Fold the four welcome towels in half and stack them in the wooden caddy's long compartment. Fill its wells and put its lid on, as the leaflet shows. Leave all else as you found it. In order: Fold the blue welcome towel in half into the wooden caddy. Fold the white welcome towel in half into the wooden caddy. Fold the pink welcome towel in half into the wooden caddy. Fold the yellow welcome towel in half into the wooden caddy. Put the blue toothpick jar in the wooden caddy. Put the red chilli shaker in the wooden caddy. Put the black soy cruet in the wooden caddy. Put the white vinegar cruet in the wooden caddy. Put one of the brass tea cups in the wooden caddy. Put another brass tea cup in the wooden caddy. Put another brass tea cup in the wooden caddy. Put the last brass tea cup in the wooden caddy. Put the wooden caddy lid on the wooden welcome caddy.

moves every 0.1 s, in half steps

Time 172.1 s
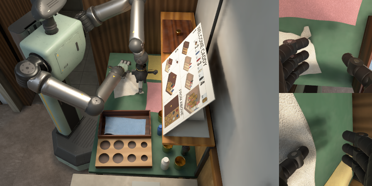C552 R469807543519564574516423562055t500462645i523536646m500536647r477535647e438744417 L497780483500600501495501400055t500537645i523465647m500465647r477464646e491674548

hold
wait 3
R496492500 L498500505
R495482498498500501500 L499502509502500499500
R493470494496498501500t500501500 L501504515504500500500
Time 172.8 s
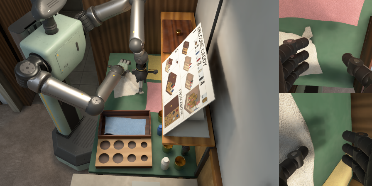C552 R469805543518565574516424563056t500462645i523536646m500536647r477535647e438743417 L498780484500600502495502400055t500537645i523465647m500465647r477464646e491674548

R492464490496496501500t500501500 L501506519506500500500
R489470483494496500500 L501508525510500498500
R488478479492496501500 L501510532513500500500
R487484471492496501500 L503512537515500499500
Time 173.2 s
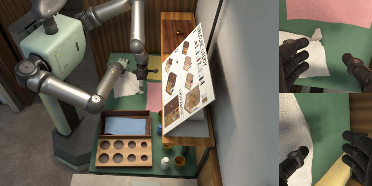C552 R467799539516569571515427567055t500462645i523536646m500536647r477535647e439737415 L499783491500600510496510401055t500537645i523465647m500465647r477464646e491675548

R485488465492494501500e501468480 L502514540515500499500e499498485
R483490460490494502500 L501514542515500499500
R481492454490494502500 L499514543515500499500
R480494452490494502500 L500516545516500498500
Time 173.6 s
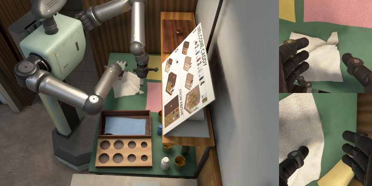C552 R463798529512574567512432573055t500462645i523536646m500536647r477535647e439731410 L499786500501598521496521402055t500537645i523465647m500465647r477464646e491674547

R481494449490494502500 L501516547516500498500
R482494451490494502500 L501518547515500499500
R482496453490494502500 L499518548515500499500
R484498459490494502500 L496516546515500499500
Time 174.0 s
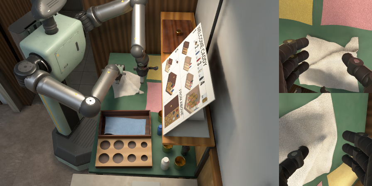C552 R460797519508579561510438578055t500462645i523536646m500536647r477535647e437726404 L500790511501595532496532405055t500537645i523465647m500465647r477464646e491676546

R486498463490494502500 L495516543515500499500
R489500466492494501500e498474488 L494516545513500500500
R491502465493496503500e494480485 L490518548510500498500e503508501
R496506467494496502500e492490486 L489516549510500498500
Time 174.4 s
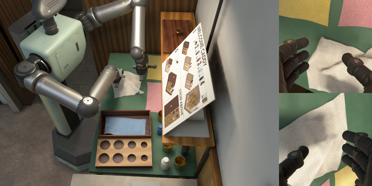C552 R458797511505582557507443582055t500462645i523536646m500536647r477535647e436721400 L498794522502592540496540408055t500537645i523465647m500465647r477464646e492678546

R499510468494496500500 L487516550510500498500
R501514468494496500500 L484518549511500500500
R500514472494496500500 L484520542509500501500
R500516478494496500500 L487522533508500499500
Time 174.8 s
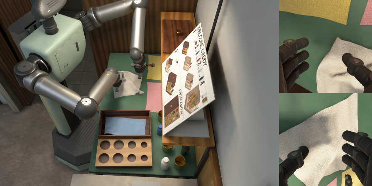C552 R459801505503585553505447585055t500462645i523536646m500536647r477535647e434720398 L495799532501589546496546411055t500537645i523465647m500465647r477464646e493681548

R501520480494496500500 L486524526508500499500
R501524485494498502500 L487528518506500500500
R499526492 L489530506504500499500
R499524496 L494524500
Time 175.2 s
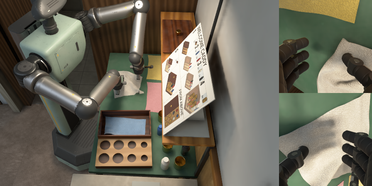C552 R459806502502586550504450586055t500462645i523536646m500536647r477535647e434721398 L494805535502587550496550413055t500537645i523465647m500465647r477464646e495686545

R499518496 L496518500
R497508499
hold
L497498499
hold
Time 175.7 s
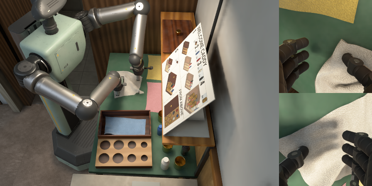C552 R459808502502586550504450586055t500462645i523536646m500536647r477535647e434723398 L493807535502587550496550413055t500537645i523465647m500465647r477464646e496688544

R497500499
L498500501
R497502499
R497502499 L497500499
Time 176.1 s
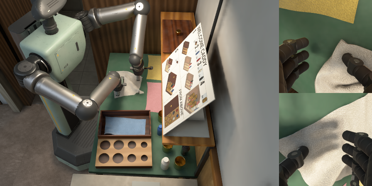C552 R459809502502586550504450586055t500462645i523536646m500536647r477535647e434723398 L493807535502587550496550413055t500537645i523465647m500465647r477464646e496688544

R497502499 L497500499
R498504501 L497502499
hold
R498502501t500499500 L498502501
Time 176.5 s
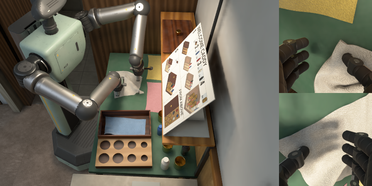C552 R459809502502587550504450586054t500464645i523536646m500536647r477535647e434724398 L493808535502587550496550413055t500537645i523465647m500465647r477464646e496688544

R498500501
hold
Lt500501500
Rt500498500
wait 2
L497500499
R498502501
Rt500498500 L498500501t500501501
hold
L498502501
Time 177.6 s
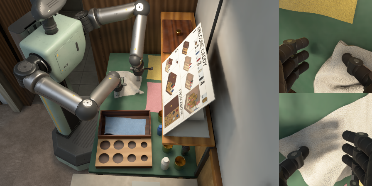C552 R459809502502587550504450586054t500463644i523536646m500536647r477535647e434724399 L493808535502587549496549413054t500536645i523465647m500465647r477464646e496689544

L498502501
Rt500497501
hold
Lt500503500
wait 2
R496502500
R494502500t500497501 L499500503t500504500
R487502500 L501500502
R481502501
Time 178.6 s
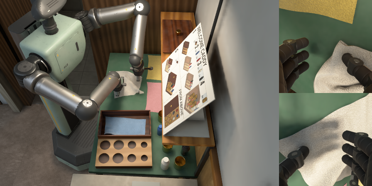C552 R459809502502587550504450586054t500463645i523536646m500536647r477535647e434724398 L494808535502587549496549413055t500537645i523465647m500465647r477464646e496689544

R475502501 L503500503
R472504500 L505500502t500503501
R472504500t500496500 L508500504t500503501
R470504501 L506502504
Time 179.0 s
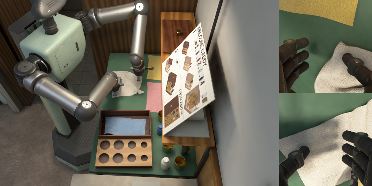C552 R454809502502586550504450586054t500464645i523536646m500536647r477535647e433724397 L495808535502587549496549413055t500538645i523465647m500465647r477464646e496688545

R470504501 L506502504
R468502501 L506500504
R471502502t500495501 L506500504
R473504502 L506502504
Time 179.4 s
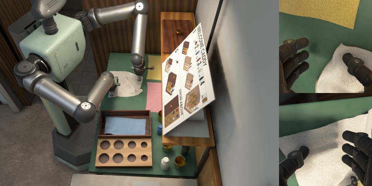C552 R449809502502586550504450586055t500463645i523536646m500536647r477535647e432725396 L496808536502587549496549413056t500538645i523465647m500465647r477464646e496688545

R478504500 L505502502
R481504501 L503500503t500502501
R487504500 L503500503
Rt500495500
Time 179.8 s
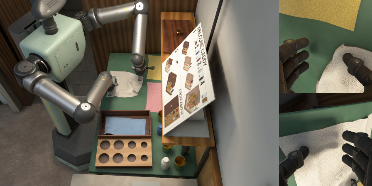C552 R447809502502586550504450586054t500463645i523536646m500536647r477535647e432726395 L496808536502587549496549413056t500538645i523465647m500465647r477464646e496688546

Lt500501500
hold
Rt500494501
hold
Rt500494501 Lt500501500
L498496501500500500500t500497500i500503500m500504500r500503500
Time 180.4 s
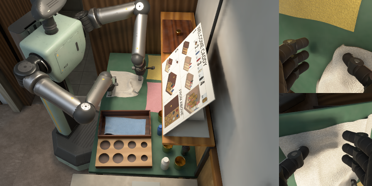C552 R447809502502586550504450586055t500463645i523536646m500536647r477535647e432726395 L496808536502587549496549413056t500538645i523465647m500465647r477464646e496688546

L497492499t500498500i500501500m500501500r500501500
L499490498500502500500t500492499i500504500m500504500r500504500
L499488498t500498500i500502500m500502500r500502500
L499486498t500496500i500502500m500503500r500502500
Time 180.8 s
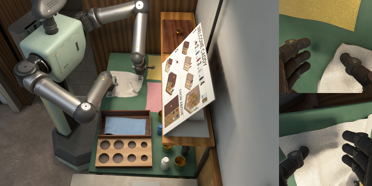C552 R447809502502586550504450586055t500463645i523536646m500536647r477535647e432726395 L497806536502587549495549413048t500534645i523467647m500468647r477467646e496687546

L497486497500502500500t500491498i500506499m500506499r500506499
L497488497t500499500i500501500m500501500r500501500
L497488497500502500500t500501500m500499500
Rt500494501 L499486496
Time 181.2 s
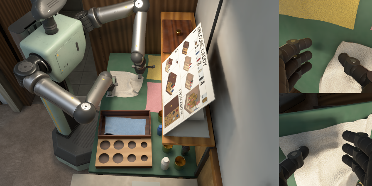C552 R447809502502586550504450586055t500463645i523536646m500536647r477535647e432726395 L497804535503587549494549413044t500531645i523469646m500469647r477469646e495685547

L499486496
L497488497498502501500i500499500
L496488495498504501500
L497488493498506501500
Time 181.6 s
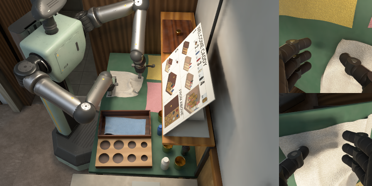C552 R447809502502587550504450586055t500463645i523536646m500536647r477535647e432726395 L497801534503588548492548413047t500533645i523469647m500468647r477469646e494683548

L496490491498506501500
L496490491496506501500
L497490493496506501500
L497492493497506503500
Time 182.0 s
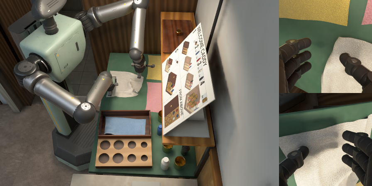C552 R447809502502586550504450586055t500463645i523536646m500536647r477535647e432726395 L496799532504589545487545412047t500533645i523468647m500468647r477469646e494682549

L498494490497508503500
Rt500494500 L498494488496508501500
L498494488496508501500
L496494491494508502500
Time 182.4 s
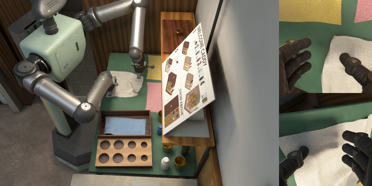C552 R447809502502586550504450586055t500463645i523536646m500536647r477535647e432726395 L497799530505590542481543412047t500533645i523468647m500468647r477469646e493681549

L496494491494508502500
L498494488496508501500
L498496488498508501500
Rt500494501 L498496488496506501500
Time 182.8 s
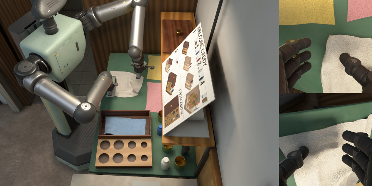C552 R447809502502586550504450586055t500463645i523536646m500536647r477535647e432726395 L496798528507592539475540412047t500533645i523468647m500468647r477469646e493680550

L498496488497506503500
L498494488497506503500
L496496489496506501500
L496496491496508501500
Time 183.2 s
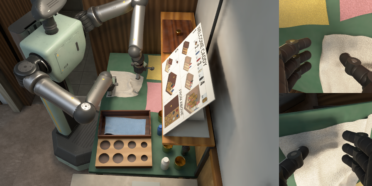C552 R447809502502586550504450586055t500463645i523536646m500536647r477535647e432726395 L496797525506593537470537412047t500533645i523468647m500468647r477469646e493679551

L498496490496508501500
L498496488496506501500
R493504498 L498496488498506501500
Rt500495501 L498496488498506501500
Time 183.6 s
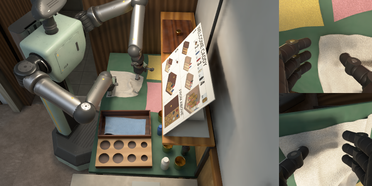C552 R447809502502586550504450586055t500462645i523536646m500536647r477535647e432726395 L497797523507594534465535413047t500533645i523468647m500468647r477469646e493679551

L498496488496506501500
L498496488496506501500
L498496488496506501500e503508501
L498496488496506501500e504510505
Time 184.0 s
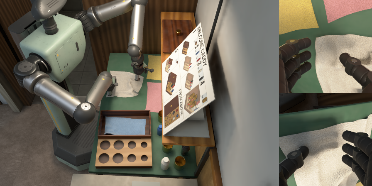C552 R447809502502586550504450586055t500463645i523536646m500536647r477535647e432726395 L497797520508595531460532414047t500533645i523468647m500468647r477469646e493679551

L498496490496506501500e503512501
L498498488498506501500e503506503
L496498489499504503500e503508497
L496496489497506503500
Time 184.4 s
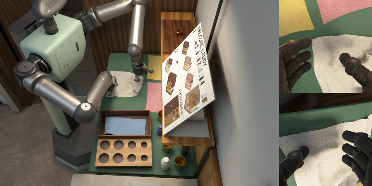C552 R447809502502586550504450586055t500463645i523536646m500536647r477535647e432726395 L497796518507595529456530415047t500533645i523468647m500468647r477469646e493680552

L498496488496506501500
L498498488496506501500
L496498489496506501500
L496498489498506501500
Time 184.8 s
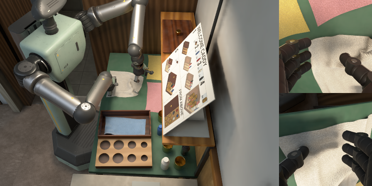C552 R447809502502586550504450586055t500463645i523536646m500536647r477535647e432726395 L497796515507596526452527416047t500533645i523468647m500468647r477469646e493680553

L498496488498506501500
Rt500495500 L498496488496506501500
L496498489496506501500
L496498489496506501500
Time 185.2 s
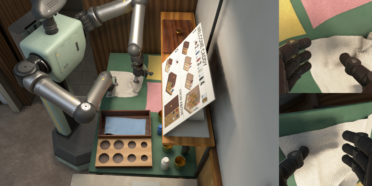C552 R447809502502586550504450586055t500463645i523536646m500536647r477535647e432726395 L496796513508597524448524418047t500533645i523468647m500468647r477469646e493680552

L498498488496506501500
L498496488496506501500
L496498489499506503500
L496498489499506503500
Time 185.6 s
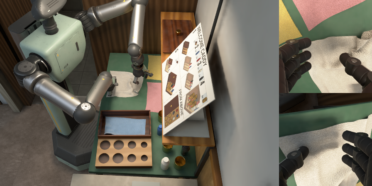C552 R446809502502586550504450586055t500463644i523536646m500536647r477535647e432726395 L496796510507597522444522420047t500533645i523468647m500468647r477469646e493680552

L496498489496506501500e504510505
Rt500496501 L498498488496508501500e505512509
L496498491496506501500e504512505
L496498489496506501500e504510505
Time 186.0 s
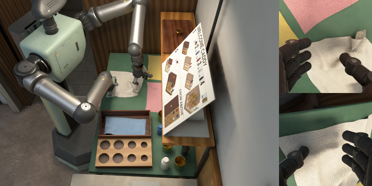C552 R446809502502586550504450586055t500463645i523536646m500536647r477535647e432726395 L496796508507598518440519422047t500533645i523468647m500468647r477469646e494682553

L496498489496506501500e503510503
L498498488496506501500e503508501
L498500488496506501500
Rt500495501 L496500489496506501500
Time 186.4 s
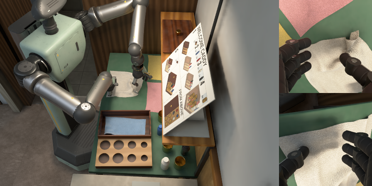C552 R446809502502586550504450586054t500463645i523536646m500536647r477535647e432726395 L496796505506599515436516425047t500533645i523468647m500468647r477469646e494683554

L496500489498506501500
L496500489498506501500
L496500489496506501500
L496500489496506501500
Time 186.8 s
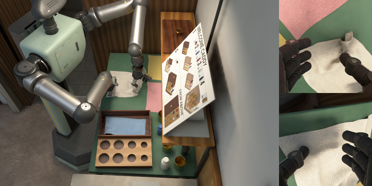C552 R446809502502586550504450586055t500463645i523536646m500536647r477535647e432726395 L496796503506599513432513428047t500533645i523468647m500468647r477469646e494684554

L496500489498506501500
L496500489498506501500
L496500489496506501500
L496502489497504503500
